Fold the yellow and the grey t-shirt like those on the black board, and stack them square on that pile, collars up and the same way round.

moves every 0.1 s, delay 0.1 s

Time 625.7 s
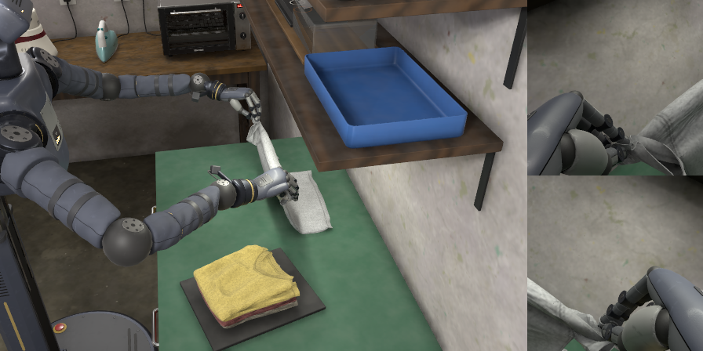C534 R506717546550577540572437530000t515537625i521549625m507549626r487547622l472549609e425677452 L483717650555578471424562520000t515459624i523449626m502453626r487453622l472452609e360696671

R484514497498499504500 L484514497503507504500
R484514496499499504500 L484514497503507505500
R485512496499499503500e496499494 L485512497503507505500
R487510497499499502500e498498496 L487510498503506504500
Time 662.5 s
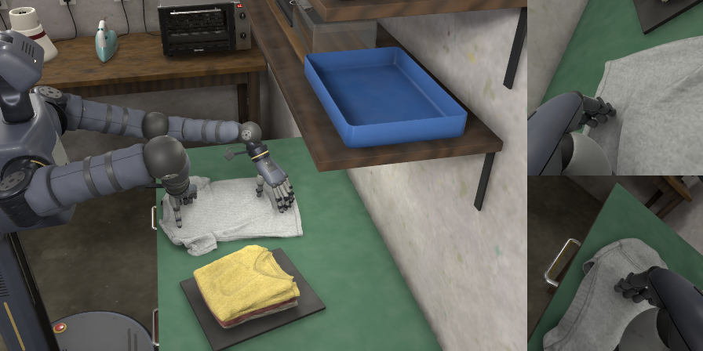C534 R426761582500600502496498600094t515493624i521601625m504601626r487602622l472601604e439659500 L496761595501600499432501574094t515508624i521399625m504399625r487398622l472399604e405715634

L513501502
L512501502500497500500
L512500502500496500500t499499501
R500504499t501501501i500501500m501500500r500498500l500498501 L513501502500496499500
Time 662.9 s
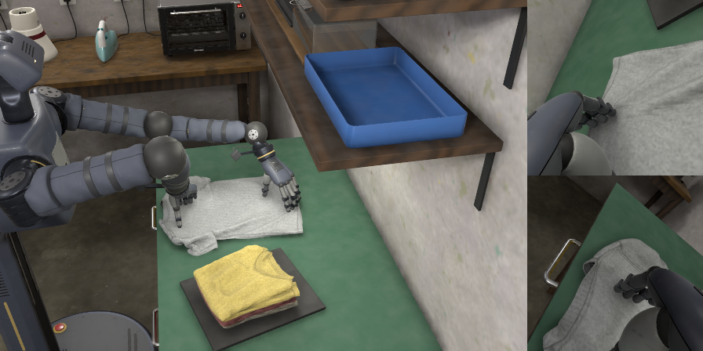C534 R426761582500600502496498600093t515493625i521601626m504601626r487602622l472601604e439659500 L501761596501600499430501571094t515508624i521399625m504399625r487398622l472399604e408711629

Rt500505501i500498500r500495500l500496502 L513501501500494499500
Rt500509502i500495501m500498500 L512501502500492500500t499498501
Rt500510502m500497500 L511501502500493500500
Rt500508502r500498500 L510501502500493500500m501499500
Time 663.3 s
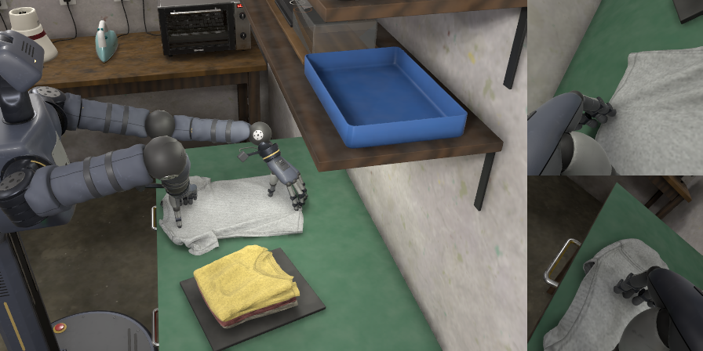C534 R426761582500600502496498600091t515494625i521599626m504601626r487597621l472597606e439659500 L506761597501600499423502564094t515508624i521399625m504399625r487398622l472399604e411708624

Rt501506501i500499500m500499500 L508501501500494500500t499498501
Rt501504501l500499500 L505501501500496500500
Rt501503501i500501500 L503501500
Rt501502501 Lm499501500
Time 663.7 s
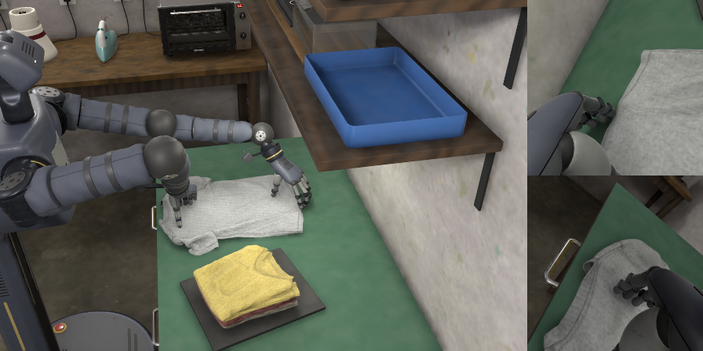C534 R426761582500600501496499600091t514494625i521598626m504600625r488596621l472596606e439659500 L509761597501600499419502558094t515508624i521399625m505398625r487398622l472399604e412705621

hold
Lt500498500
Rt501504501i500499500
hold
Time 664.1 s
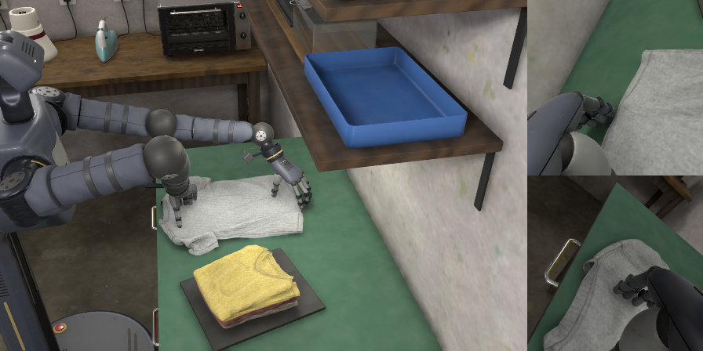C534 R426761582500600501496499600091t514494625i521598626m504600625r488596621l472596606e439659500 L509761597501600499419502558093t514507624i521399625m504399625r487398622l472399604e413705620

L501502501
Rt501503501
Ri500501500 Lt500499501
Rt501502500 L501502500
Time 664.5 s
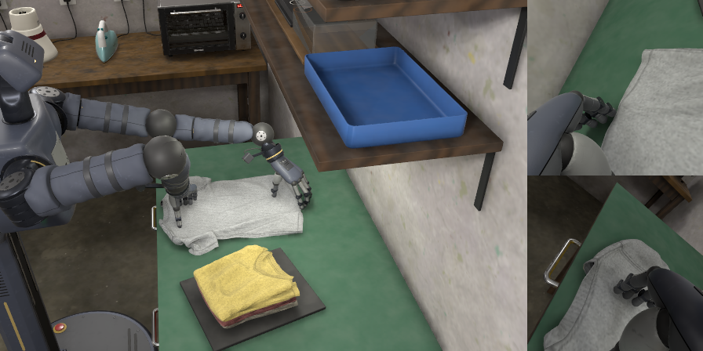C534 R426761582500600501496499600090t514494625i521599626m504600625r488596621l472596606e439659500 L509761597501600499419502558093t515507624i521399625m504399625r487398622l472399604e413705619

hold
Rt501503501i500499500
R501502500t501507501i500498500m500499500 L500500500t500495500i500506500m500506500r500505500
R500497500t501514502i500494500m500496500 L500496501501501499500t500489500i500512500m500512500r500511500l500505503
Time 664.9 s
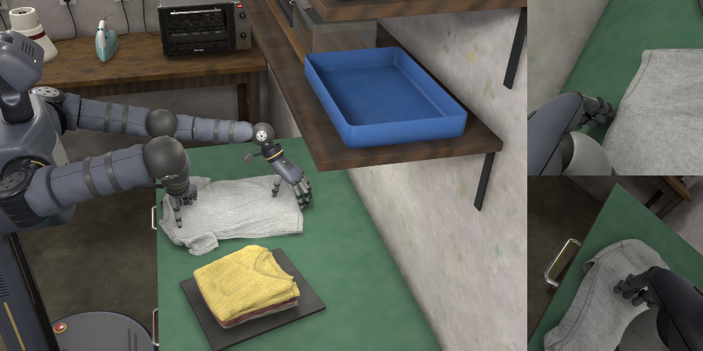C534 R426761582500600502496498600091t514494625i521599626m504600625r488596621l472596606e439659500 L509761597501600499419501558093t515507625i521399625m504399625r487398622l472399604e413704619

R500491500t501521502i500490501m500494500e497492499 L500491501502501498500i500511500m500512500r500511500
R500486501t501518501i500491501m500494500r500498500l500499501e496488498 L498485502503502497500t500491500i500511500m500512500r500511500l500506503
R499484503t500513499i500493500m500495500r500497500l501498501e496486499 L497483503503504497500t500490500i500512500m500512500r500511500l500508503
R499487506t499485498i500507499m500499500r500499500l501495502e496488505 L497486507503505497500t500490500i500511500m500512500r500511500l500509502
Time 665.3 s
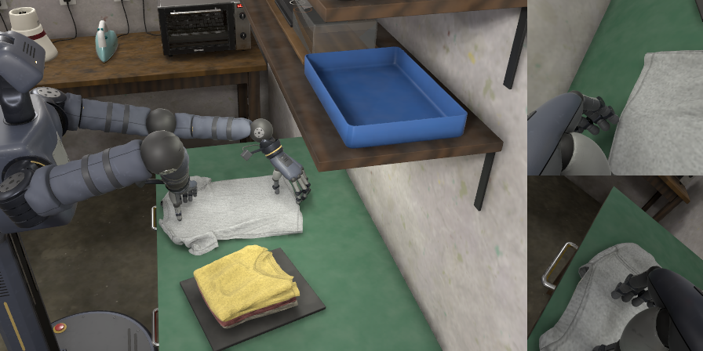C534 R427756583500600502496498600062t516514627i521589627m504594625r488595621l472596606e437656500 L509756598504600503420502560065t515495625i521414626m504415625r487412622l472405607e412706624

R500491510t499490498i500501498m500492500r500492500l501492502e496491510 L498490510503506497500t500491500i500511500m500512500r500512500l500511501
R501493514t500500499i500495499m500488500r500488500l500486502e496493514 L498493514503506497500t500491500i500511500m500510500r500512500l500513500
R501493518t500506499m500488500r500488500l500485501e497497516 L497492518503507497500t500491500i500505500m500505500r500506500l500512500
R500494522499499500500t500509500i500489500m500488500r500488500l500488500e500504514 L495493520503508497500t500494500i500502500m500501500r500505499l500506500
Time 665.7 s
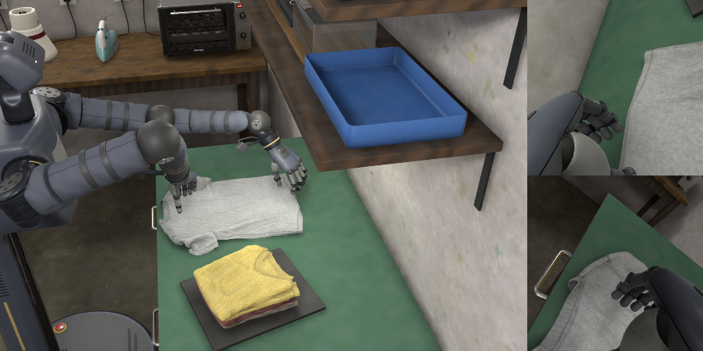C534 R427752588500600502496498600061t515509625i521586626m504584625r488584621l473583609e435651504 L508751603509599507426502567039t515483625i521428626m504429626r487427622l472421609e410706629

R500496520t500509500i500489500m500493500r500490500l500496500e502508509 L496494517502507497500t500493498i500506499m500504499l500506500
R500498510t500509500i500489500m500495500r500495500l500498500e502506504 L498498509t500499500i500501500m500501500r500502500
R501499502t500502500i500494500m500496500r500497500e501502500 L500500502t500492498i500505499m500503499l500503500
Rt500500499i500498500m500499500 Lt500499500i500499500m500499500
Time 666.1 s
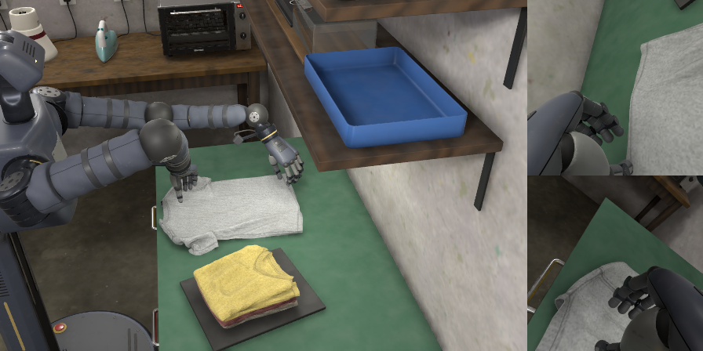C534 R426751594500600500495500600040t515519625i521573626m504575625r488574622l473576609e436653508 L507750609513599509432503573030t515476624i521432625m504431625r487430622l472428609e408706634

Rt500508498i500495499m500497499 Lt500495499i500503500m500501500
Rt500503500i500499500m500499500r500499500 Lt500502501i500498501m500499501
R500500502t500505500i500496500m500498500r500497500l500498500 L500500501
R500499505t500500501i500499500m500500501 L499500504500501499500i500498500
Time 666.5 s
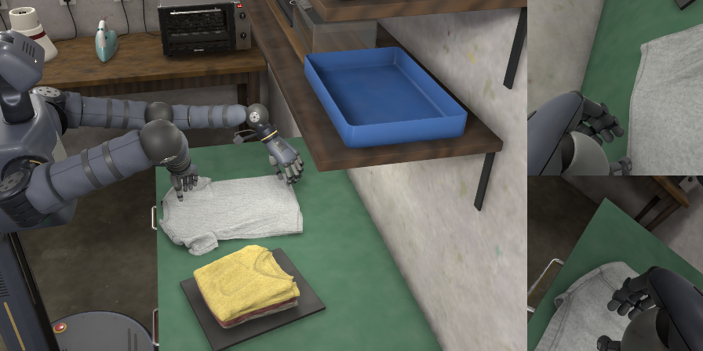C534 R427751594500600501495499600033t515523624i521570625m504572625r488573622l473575609e436653508 L507750609513599509432503573027t515473624i521432626m504431625r487431622l472429609e408705634

R500499510t501508499i500495499m500497500l500498500e503510503 L498500508501503498500
R500498516t499500500i500501500m500498500e505517503 L498501514501505498500
R500498520t500499500e505520506 L498501517501505498500
R500498522e504520509 L498500517501506497500
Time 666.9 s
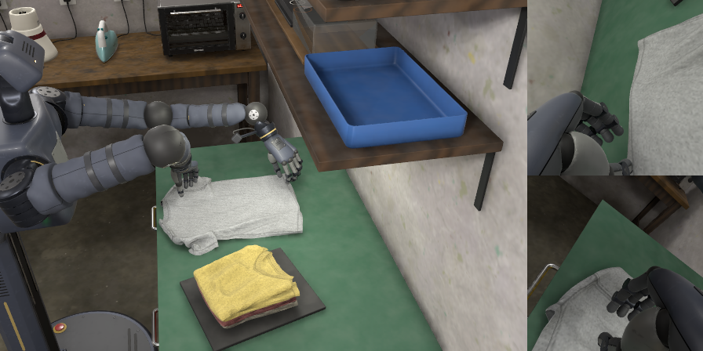C534 R427750599500600501495499600027t515526624i521568625m504570625r488570622l473573609e437657509 L506750614516598509436503576029t515475624i521431625m504431626r487431622l472429609e407706636

R501499522e503519510 L498500516501506497500
R501499521t500499500e502519511 L498501516501505498500
R501499520500500500500e500514513 L498502515501505498500
R501499519e498508515 L498502515501505498500
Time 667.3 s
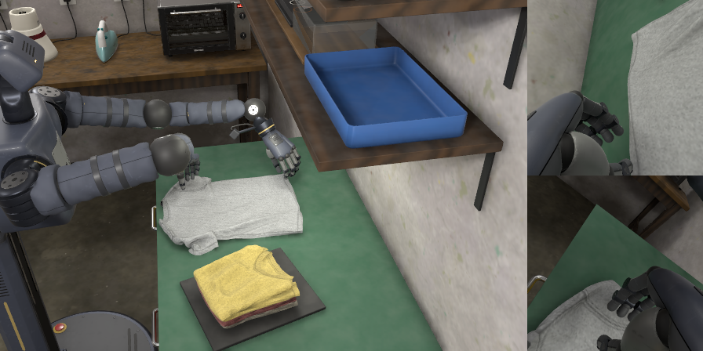C534 R427750609500600500495500600031t515524624i521570625m504570625r488570622l473573609e438666513 L506750621521597509443505582029t515475624i521431625m504431626r487431622l472429609e406706639

R501499520e497507516 L498502514501505498500
R500500520e498513514 L498502514501505497500
R501502520e499521513 L499503514501505497500
R502505521e498524515 L499507514501505498500
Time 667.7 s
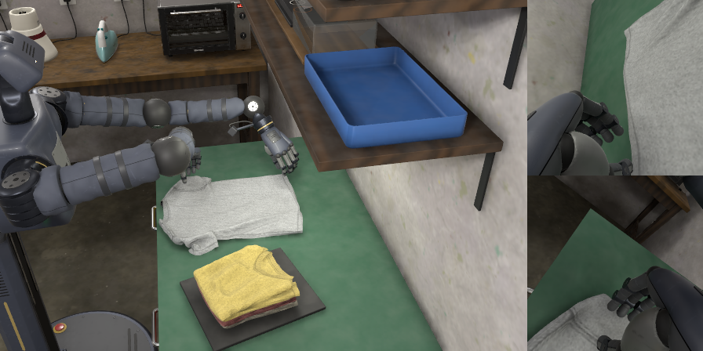C534 R427750618500600500495500600031t515524624i521570625m504570625r488570622l473573609e437671520 L505751627525596509449506586029t515475624i521431625m504431626r487431622l472429609e405706641

R501508521e497526514 L500509512501505498500
R501511516e497527510 L500512510501504499500e502498496
R501513509500501500500e498525506 L500513506501502499500e503500494
R501514504e498524501 L499514503e502502495
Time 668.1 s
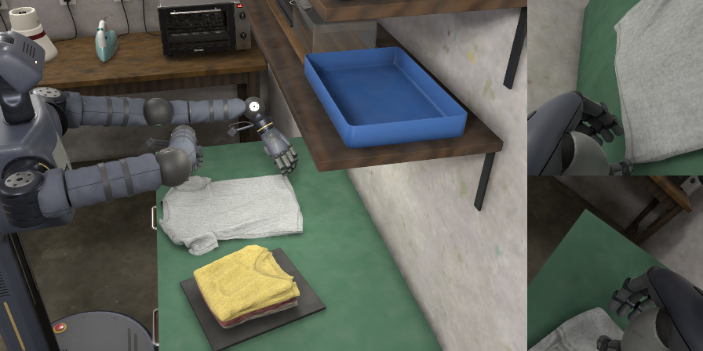C534 R427754626500600500495500600031t515524624i521570625m504570625r488570622l473573609e436682525 L505756632528596508455505589029t515475624i521431625m504431626r487431622l472429609e406705640

R500514501e498523500 L499512500
R499513500e499518497 L500510499
R500509499e499514499 L500506499
L500503500
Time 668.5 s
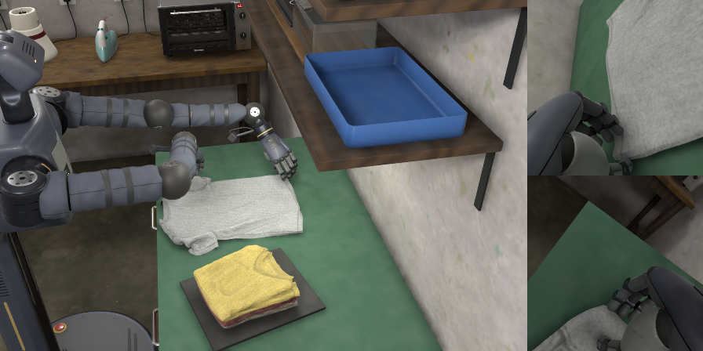C534 R427760626500600500496500600031t515524624i521570625m504570625r488570622l473573609e435691525 L505760632529595509455505589029t515475624i521432625m504431626r487431622l472429609e407705637

R500501500
hold
hold
Rt500503500i500496500m500497500r500497500l500497500 L500502500t500496500i500503500m500504500r500504500l500504500
R501500499t500504500i500495500m500495500r500495500l500495500e500506498 Lt500495500i500505500m500506500r500506500l500505500
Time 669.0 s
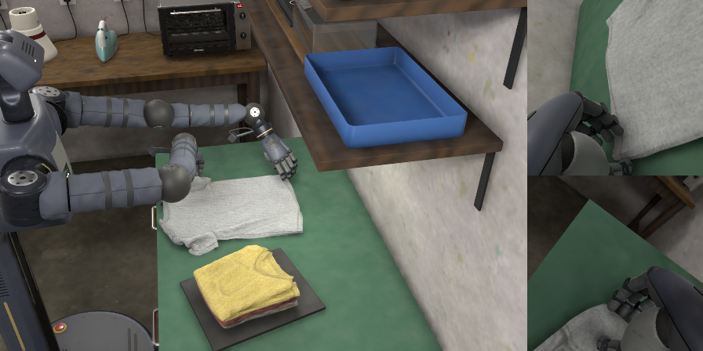C534 R427760626500600500496500600031t515524624i521570625m504570625r488570622l473573609e435693525 L505760632529595509455505589029t515475624i521431625m504431626r487431622l472429609e407705637

R501500498t500504500i500495500m500495500r500495500l500495500e500510496 L501502499t500494500m500506500l500505500
R501501498t500504500i500494500m500495500r500495500l500495500e500509496 L501502498t500495500i500506500m500506500r500506500l500505500
R500501498t500504500i500494500m500495500r500495500l500495500e500507496 L501502498t500496500i500506500m500506500r500506500l500505500
R500501498t500504500i500494500m500495500r500495500l500495500e500507495 Lt500495500i500506500m500506500r500506500l500505500
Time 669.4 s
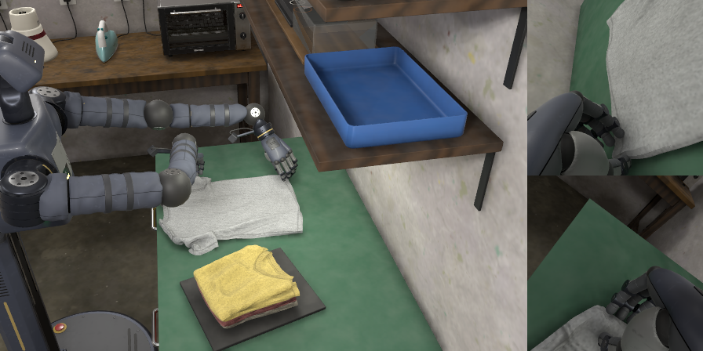C534 R428760626500600500496500600021t515528624i521564626m504564625r488565622l473567609e435696524 L505760631529595508455506589018t515469625i521435626m504438626r487437622l472435609e407705637

R500501498t500504500i500494500m500495500r500495500l500495500e499509497 L500503499t500495500i500506500m500506500r500506500l500505500
R501501498t500504500i500494500m500495500r500495500l500495500e499508496 L501503498t500495500i500507500m500506500r500506500l500505500
R501501498t500505500i500493500m500494500r500495500l500495500e499507497 Lt500495500i500508499m500506499r500506500l501505500
Rt500505500i500493499m500494500r500495500l500495500e499508497 L500503500t500495500i500508499m500506499r500506500l501505500
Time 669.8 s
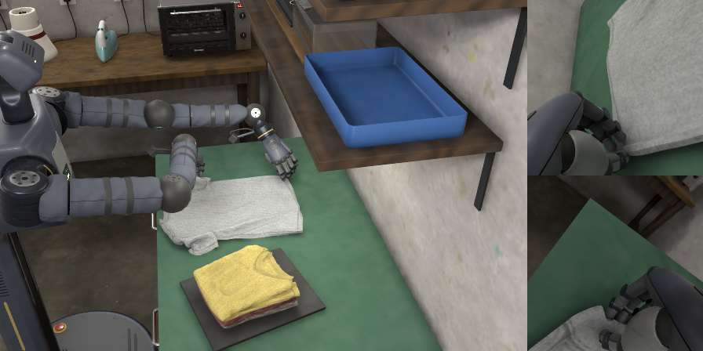C534 R428760625500600500496500600011t515532624i521557626m504558626r488558622l472561609e435700522 L506760630529595508455506589006t515464625i521441626m504445626r487445622l472441609e408705635

R501501499t499506500i500492499m500494500r500495500l500495500 L500504500t500494500i500508499m500506500r500506500l500505500
Rt499507499i500492498m500493499r500495500l500495500e498509497 Lt500492499i500508499m500505500l500505500
R501501499t499503499m500492499r500495500l500495500 Lt500492499i500502499l500505500
Rt500509498i500495498m500496498r500495500l500495500 Lt500494498i500505498
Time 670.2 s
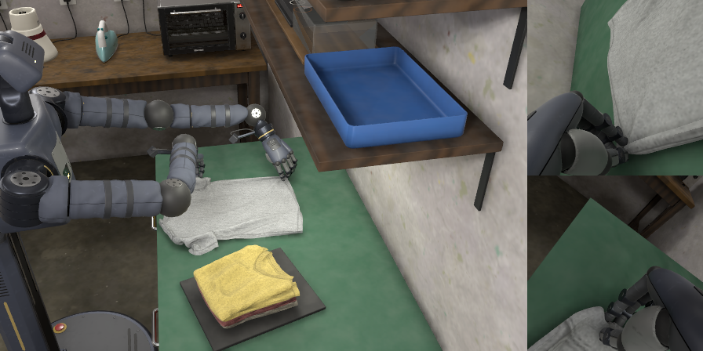C534 R428760624500600500496500600005t515533626i521553626m504553627r488552622l472554609e434703521 L506760630529595508455506589000t515461626i521446627m503451627r487452622l472447609e408704635

Rt501518495i499491497m501494497 Lt501487495i499509497m501505497
Rt502526491i499488495m501493495 Lt502479492i499513495m501507496
Rt502527490i498487495 Lt502474490i498514495m501508496
R500500500 L499501501
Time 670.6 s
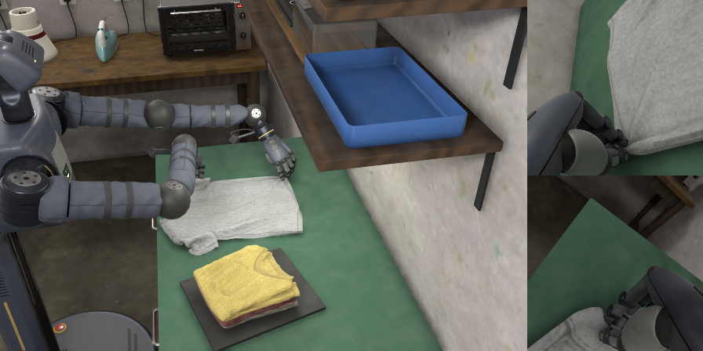C534 R428760624500600500496500600003t516534626i522551626m504552626r488548622l472550609e434703521 L506760630529595508455506589000t515462626i522448626m504452626r487453622l472451609e408704635

R500497500 L499499500
R501493499 L501497499i499515494m501505497
R501490497 L501494497
R501490496 L500492496
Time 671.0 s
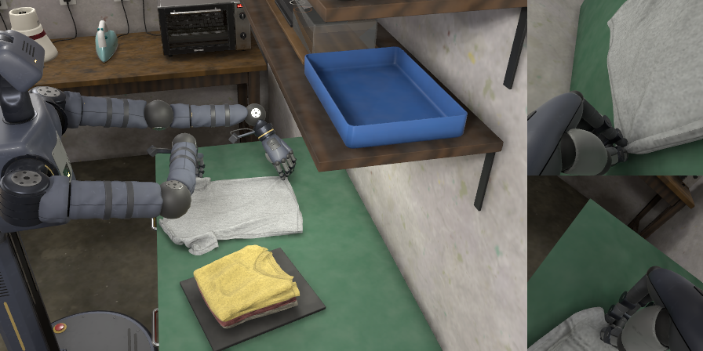C534 R428759624500600500496500600002t515535625i519552626m504551626r488547622l472549609e435703521 L506760630528596509455505589000t514460625i520447626m503454625r487453622l472451609e408705636

R500490496 L500492497
R500491496499500500500 L500493496499500500500
R501491495498500500500 L501494496498500499500
R501492494497500500500 L501495496
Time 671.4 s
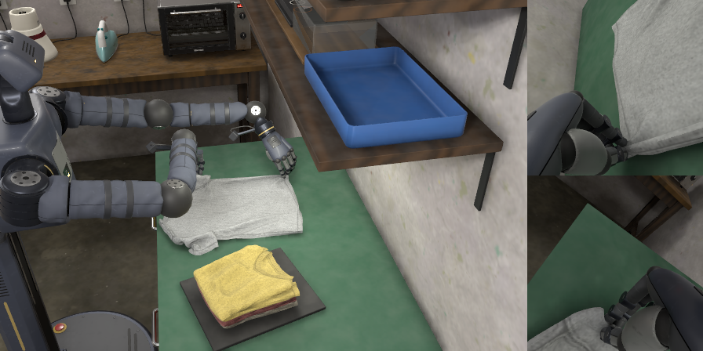C534 R428754622500600499496501600002t515535625i519552626m504551626r488547622l472549609e436700519 L506756628528596508455506589000t514460625i520447626m504453625r487453622l472451609e407705637

R501493494497500500500 L500496496499500499500
R500495496498500500500 L500497497
R500497497498500500500 L500498498499500500500
R500498498
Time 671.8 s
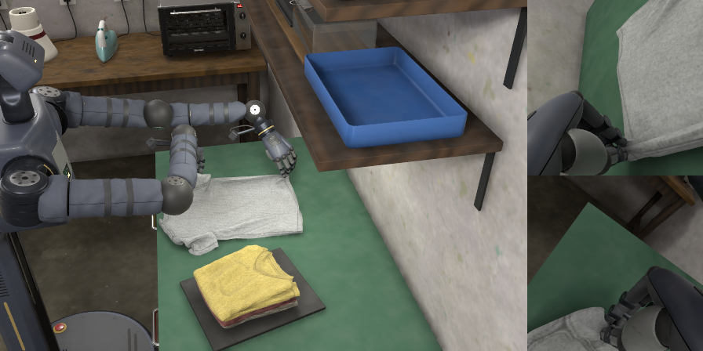C534 R429751620500600496496504600002t515535625i519552626m504551626r488547622l472549609e437698518 L506755627530595507455508589000t514460625i520447626m504453625r487453622l472451609e407706638

hold
hold
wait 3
L499499500
hold
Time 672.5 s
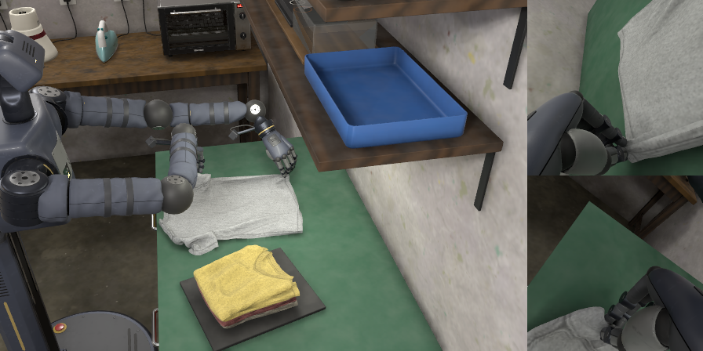C534 R429751619500600495496505600002t515534625i519552626m504551626r488547622l472549609e437697518 L506755626530595506455508589000t514460625i520447626m504453625r487453622l472451609e407705638

L499499500
L500499499
hold
hold
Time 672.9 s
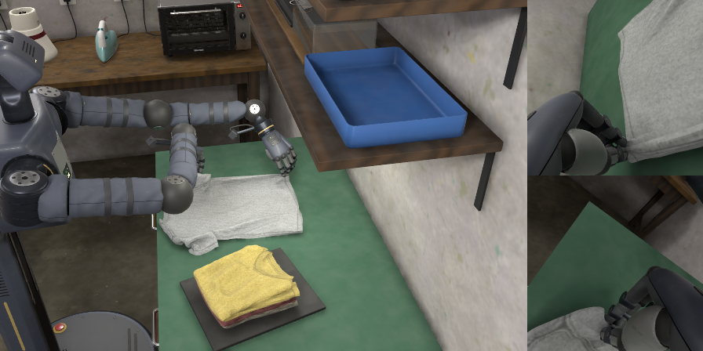C534 R429751619500600495496505600002t515534625i519552626m504551626r488547622l472549609e437697518 L506754626530595506455508589000t514460625i520447626m504453625r487453622l472451609e406706638

R500498497501500500500 L500499498
R501495494503500500500 L501497496501501500500
R502493490504500500500 L501496493502501501500
R502492486505500500500 L501495490503500501500
